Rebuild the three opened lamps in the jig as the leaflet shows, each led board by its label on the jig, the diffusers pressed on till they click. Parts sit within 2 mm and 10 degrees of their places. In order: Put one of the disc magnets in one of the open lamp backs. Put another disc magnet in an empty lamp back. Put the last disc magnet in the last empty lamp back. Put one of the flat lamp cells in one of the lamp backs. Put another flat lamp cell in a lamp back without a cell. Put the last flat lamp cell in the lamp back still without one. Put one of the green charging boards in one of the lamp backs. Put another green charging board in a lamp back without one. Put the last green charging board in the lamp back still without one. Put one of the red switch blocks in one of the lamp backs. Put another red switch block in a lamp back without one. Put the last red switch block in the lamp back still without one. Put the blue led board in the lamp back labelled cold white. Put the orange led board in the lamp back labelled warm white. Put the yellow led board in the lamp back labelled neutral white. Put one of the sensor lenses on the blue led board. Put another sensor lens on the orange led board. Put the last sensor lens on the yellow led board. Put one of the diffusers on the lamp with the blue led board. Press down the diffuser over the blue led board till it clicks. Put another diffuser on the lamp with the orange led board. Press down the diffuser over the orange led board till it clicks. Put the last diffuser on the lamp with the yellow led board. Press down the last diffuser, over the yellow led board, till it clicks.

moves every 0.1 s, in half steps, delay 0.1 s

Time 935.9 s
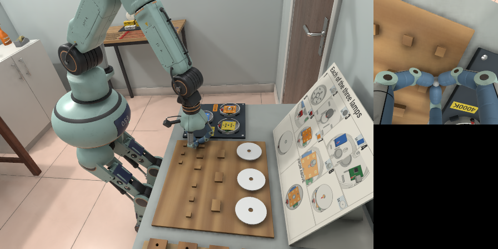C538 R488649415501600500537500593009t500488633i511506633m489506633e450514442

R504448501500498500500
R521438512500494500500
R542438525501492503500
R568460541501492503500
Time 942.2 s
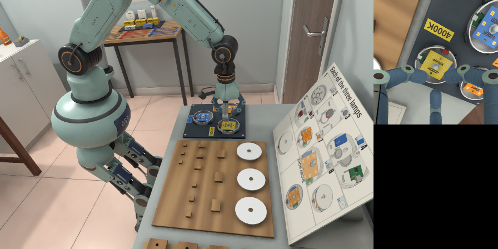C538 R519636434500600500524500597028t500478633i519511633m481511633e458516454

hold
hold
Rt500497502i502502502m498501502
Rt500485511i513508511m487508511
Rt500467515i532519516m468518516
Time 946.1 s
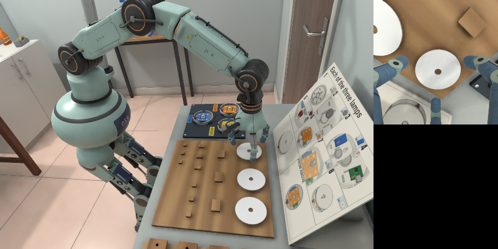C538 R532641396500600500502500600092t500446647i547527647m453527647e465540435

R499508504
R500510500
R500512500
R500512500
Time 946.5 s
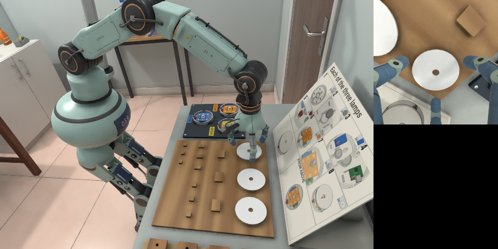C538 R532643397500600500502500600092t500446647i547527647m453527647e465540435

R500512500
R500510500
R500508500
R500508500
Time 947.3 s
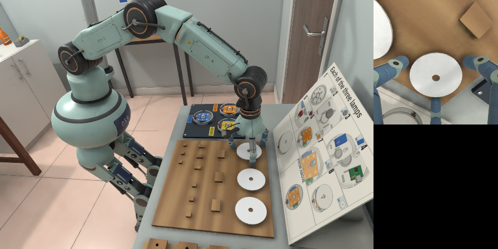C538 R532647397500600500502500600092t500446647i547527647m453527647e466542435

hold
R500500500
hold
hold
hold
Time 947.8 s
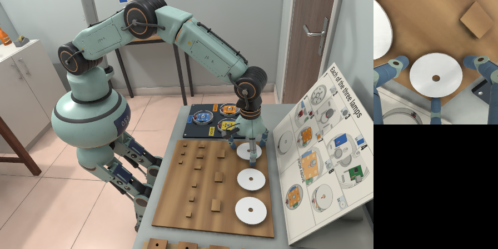C538 R532647397500600500502500600092t500446647i547527647m453527647e466542435

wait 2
Rt500503500i497498500m503498500
Rt500504500i496498500m504497500
Rt500505500i496498500
Rt500505500i496498500m504498500
Rt500505500i496497500m504498500
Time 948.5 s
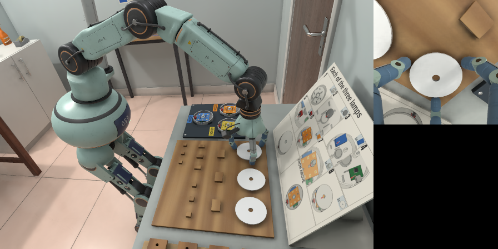C538 R532647397500600500502500600084t500451647i544525647m456525647e466542435

Rt500505500i496497500m504498500
Rt500505500i496497500m504498500
Rt500501500i499500500m504498500
R500502500t500502499i497498499
Rt500507499i491495499m509495499
Rt500512498i486492497m514492498
Rt500512498i485491497m516491497
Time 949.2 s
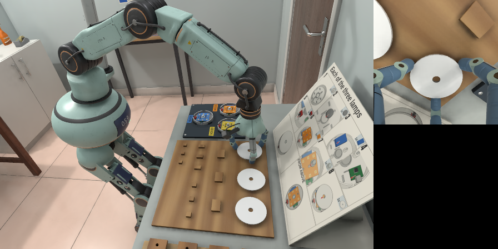C538 R532647397501600500502500600076t500456647i539523647m458524647e466542435

R498502499
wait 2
R500498500
R500494500
R500486500
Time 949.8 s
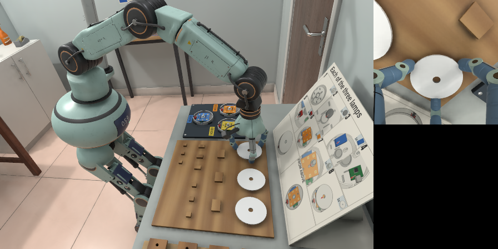C538 R531647397500600500502500600074t500457647i539523646m459524646e466542435

R500478500
R499458502500498500500
R494444510500496500500
R472448545500490500500
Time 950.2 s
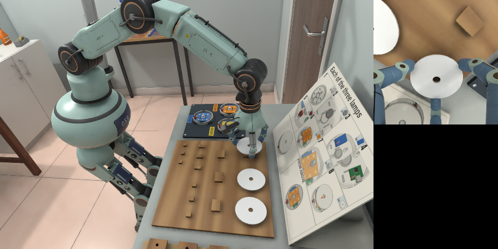C538 R531640398501600500501500600074t500457647i539523646m459524646e465538435

R450462580502484501500
R437478598501482503500
R432490605499482502500
R430494606500480500500
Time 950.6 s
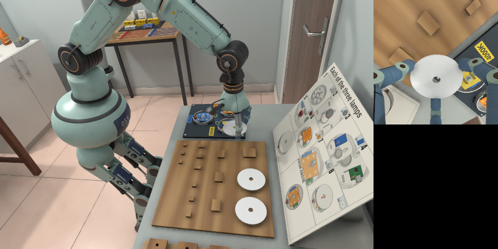C538 R520633415500600500490500599074t500457647i539523646m459524646e458522444

R430496604502480501500
R431496607501480503500
R435500604501482503500
R442514591501486503500
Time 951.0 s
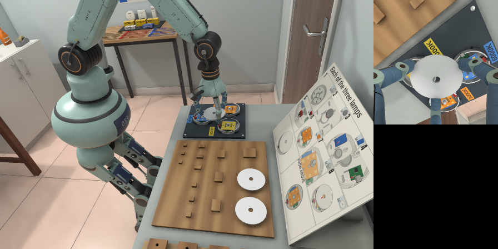C538 R505632438501600499475501597074t500457647i539523646m459524646e449508456

R453530572501490503500
R471542542502494501500i485493497
R491544514
R500528500
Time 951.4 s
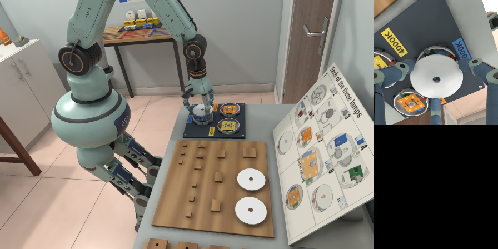C538 R496639451500600500469500595074t500457647i539523646m459524646e448505462

hold
R500500500
hold
hold
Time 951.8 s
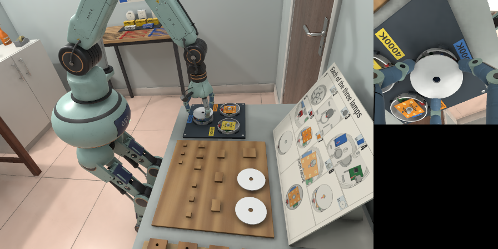C538 R496641451500600500469500595074t500457647i539523646m459523646e450507461

R500506500
R497510501
R497510501
R500508500
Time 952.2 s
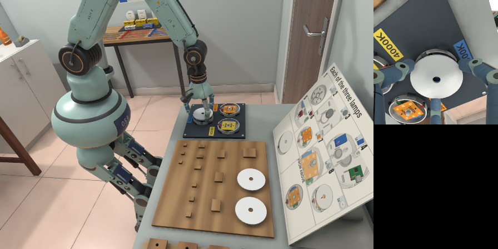C538 R496643451500600500469500595074t500457647i539523646m459523646e451507461

R500506500
R500506500i486492497m516493497
R500506500
R500506500
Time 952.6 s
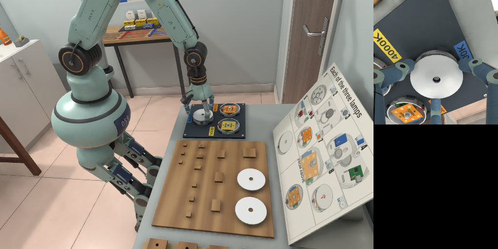C538 R496644451500600500469500595074t500457647i539523646m459524646e451508461

hold
R500504500
R500506500
R500506500
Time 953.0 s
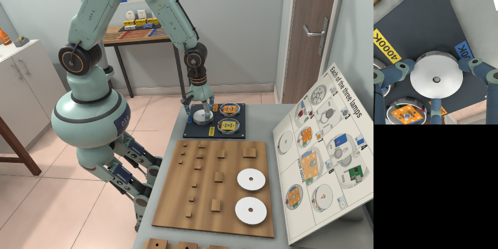C538 R496645451500600500469500595074t500457647i539523646m460524646e452509461

R500500500
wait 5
Rt500506499i491496499m508495499
Rt500501500i499500500m501500500
Rt500498500i502501500m498501500
Rt500496500i503502500m497502500
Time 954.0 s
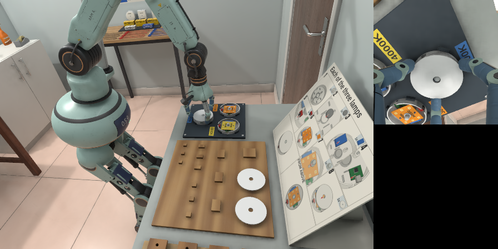C538 R496645451500600500469500595075t500457647i540523647m459524646e452509461

Rt500496500i503502500m497502500
hold
Rt500497500i501500500m500499500
hold
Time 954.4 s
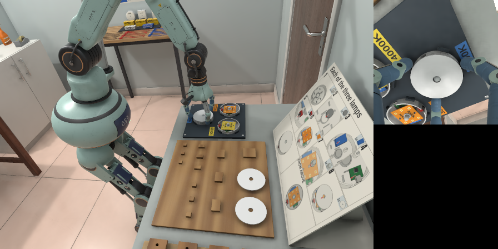C538 R496645451500600500469500595084t500452647i543525646m456526646e452509461

R500496500
R500492500
R499486502t500511500i491495500m509495500
R499480504t500512500i490494500m511494500
R499482504t500512500i490494500m510494500
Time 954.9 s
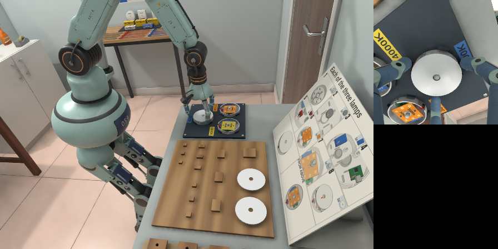C538 R496643451500600500469500595080t500453647i542524647m458524646e451508461

R499492502t500502500i497498500m503498500
Rt500506499i492496499m507496499
Rt500502500i498499500m502499500
Rt500506499i493496499m506496499
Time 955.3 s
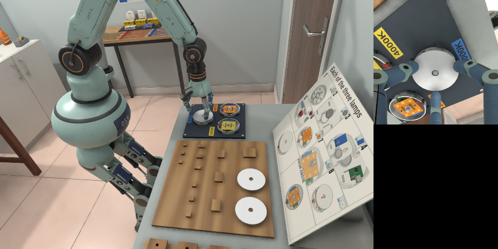C538 R496641452500600500469500595059t500463647i533519646m467519646e449506462

Rt500499500i500500501m500500501
Rt500499500
R500502500
R500506500
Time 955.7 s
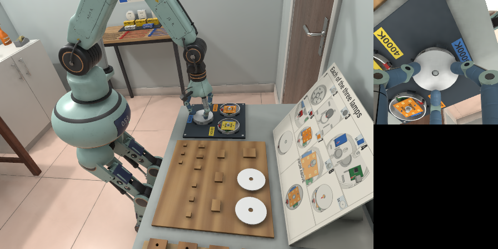C538 R496641452500600500469500595053t500465646i530517647m470517647e449506462

R500510500i501500500
R500510500
R500510500
R500512500
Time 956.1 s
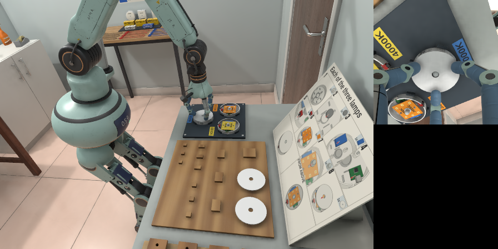C538 R496642452500600500469500595054t500465646i530517647m470517647e450507462

R500514500
R500518500i500501500
R500522500
R500522500t500499501
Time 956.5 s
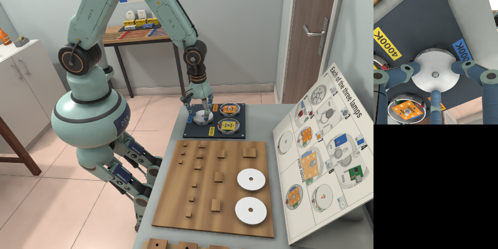C538 R496643452500600500469500595054t500465646i531517646m470517646e451507462

R500522500
Rt500504499i494497499m506497499
Rt500508498i489494497m511493497
Rt500511497i486492496m514492496
Rt500510498
R497512503t500507499i494497499m506496499
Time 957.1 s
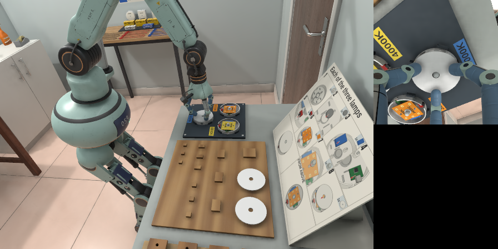C538 R496643451501600500469501595042t500468645i524513644m476514644e451508461

R496498505t500495503i511507504m489506504
R496486505t500488503i517510504m483509504
R499478502t500485503
R500470500t500493501
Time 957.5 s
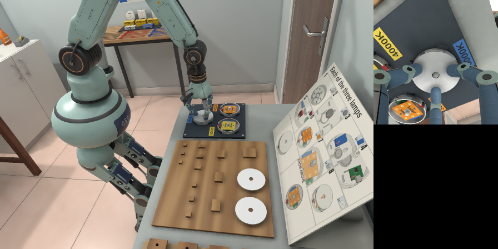C538 R496642452500600499469501595048t500466646i527516645m474515646e450507462

R500460500t500499500
R500460500t500502499
R500478500
hold
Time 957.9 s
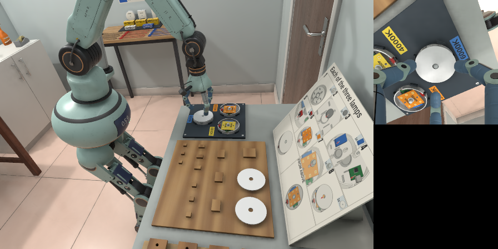C538 R496635452500600500469500595064t500459647i535520646m466519646e445503463

hold
hold
R504478491500502500500t500489500i510506500m490506500
R509458476500510500500t500486500i512507500m487508500
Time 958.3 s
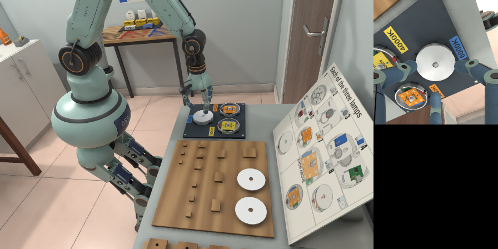C538 R496634452500600500469500595064t500460646i535520646m466519646e445502463

R520466441500532500500
R532486410499556502500i505503500
R539500391499568502500m498501500
R542506385500572500500
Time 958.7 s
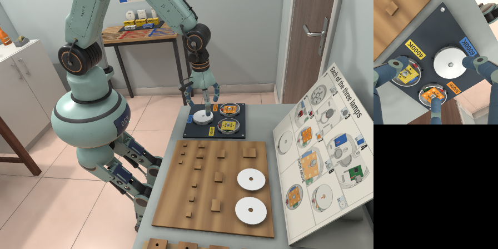C538 R500627440500600500492500600091t500446646i546527646m454527646e444502458

R542508385498574499500
R541508387498572499500
R538510388498572499500
R540510385497574501500
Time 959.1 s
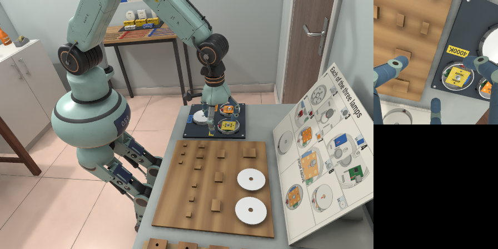C538 R509629415500600501545499589092t500446646i546527646m453527646e451512446

R541508387498570499500
R541508387498570499500
R541510387498572499500
R539514391496568499500
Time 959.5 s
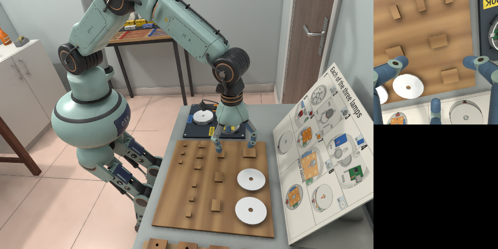C538 R518630390499600501586500551092t500446646i546527646m453527646e457527433

R534526406496548499500
R528540427498526499500
R516548459498512499500
R507544488
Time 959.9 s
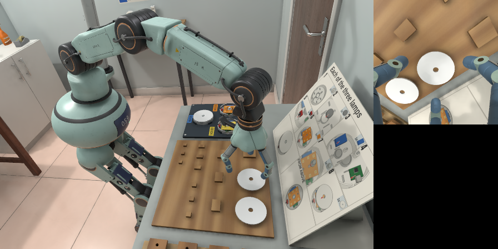C538 R526636369499600501599501516092t500446646i546527646m453527646e461551421

R502526501
hold
hold
hold
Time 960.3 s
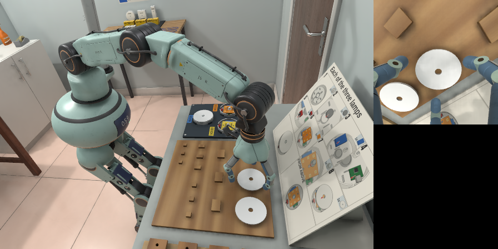C538 R526642367499600500599501515092t500446646i546527646m453527646e462556420

hold
R503500503501498498500
R507502505
R505506504
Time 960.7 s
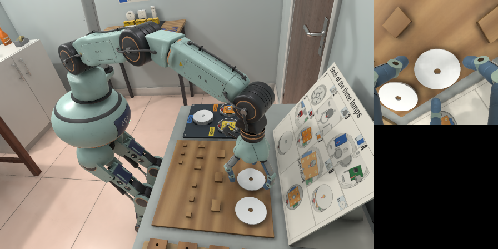C538 R527642368500600500599500516092t500446646i546527646m453527646e462556420

R501510503
R500512500
R500512500
R500510500
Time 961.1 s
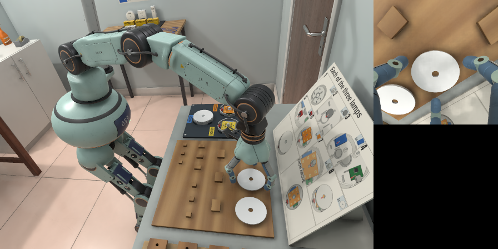C538 R527644368500600500599500516092t500446646i546527646m453527646e462557420

R500510500
R500510500
R500508500
R500506500
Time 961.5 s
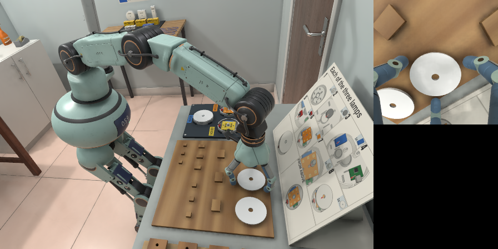C538 R527646368500600500599500516092t500446646i546527646m453527646e463558420

R500506500
R500506500
R500504500
R500506500
hold
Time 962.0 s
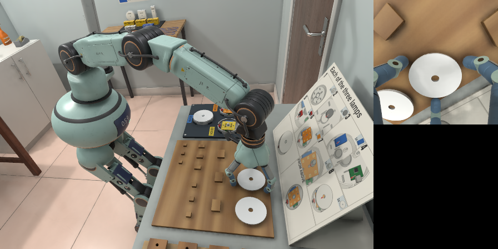C538 R527647368501600500599499516092t500446646i546527646m453527646e463559420

R500500500500500500500
hold
hold
hold
hold
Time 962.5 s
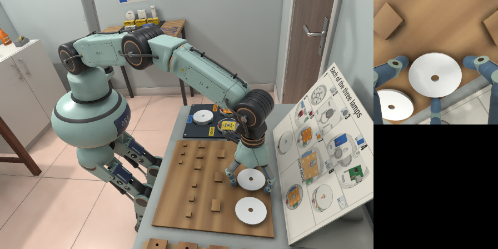C538 R527647368501600500599499516092t500446646i547527646m453527646e463558420

hold
Rt500505500i495497500m505498500
hold
Rt500505500m505497500
Rt500505500i495497500m504497500
Rt500505500m504497500
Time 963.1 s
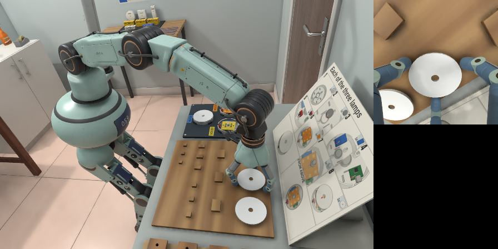C538 R527647368501600500599499516082t500451646i542524646m457525646e463558420

Rt500505500i496497500m504497500
Rt500499500i500500501m504497500
R498502499t500503500i495497500m505497500
Rt500508499i489494499m510494499
Rt500513498i484491497m514492498
R500504500i485491497
Rm515492497
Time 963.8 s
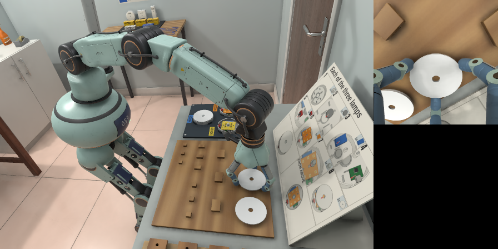C538 R527647368501600500599499516075t500455647i539523647m460523646e463558420

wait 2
R500500500
R500494500
R500486500
R499478502
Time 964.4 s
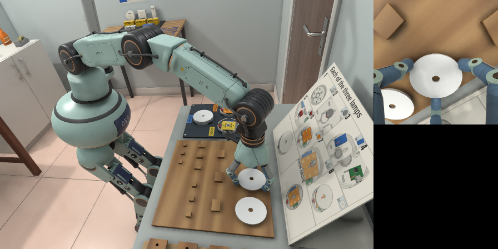C538 R527646368501600500599499516075t500455646i539522647m460523646e463558420

R500460504
R501444515500496500500
R499450553500488500500
R497464593502478501500
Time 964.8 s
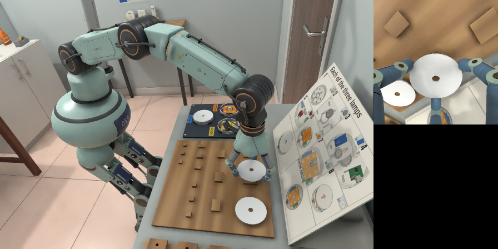C538 R527637371501600500598499518075t500455646i539522647m460523646e462551421

R496478616501474503500m513491497
R496488623499472502500
R497494625500472500500
R495496625502472501500
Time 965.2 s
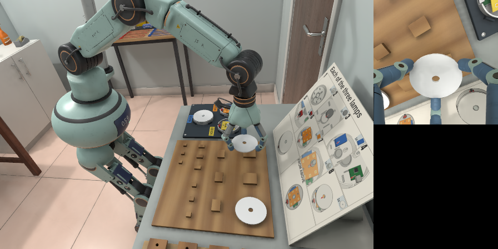C538 R526633397501600499593500537074t500455646i539522647m460523646e461532435

R496496623501472503500
R497496625501472503500
R497496625502474501500
R495498625502474501500
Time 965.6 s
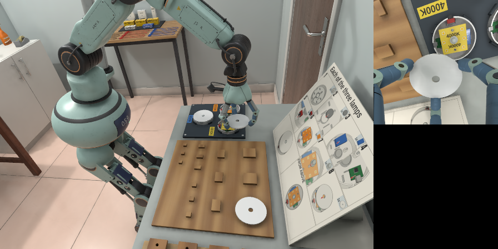C538 R525632424500600500583500556074t500455646i539522647m460523646e460521448

R496498623502472501500
R497500621502474501500
R495514607502482501500
R496530584502490501500
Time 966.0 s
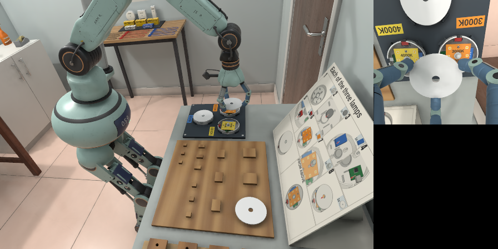C538 R525632451500600500570500571074t500455646i539522647m460523646e459516461

R497542546
R501544515500498500500
R500528500
hold
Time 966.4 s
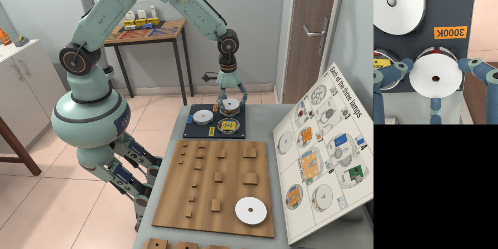C538 R524641460499600500568501573074t500455646i539522647m460523646e462519466

R500500500
hold
R500502500i486491497
R500506500
R501508503
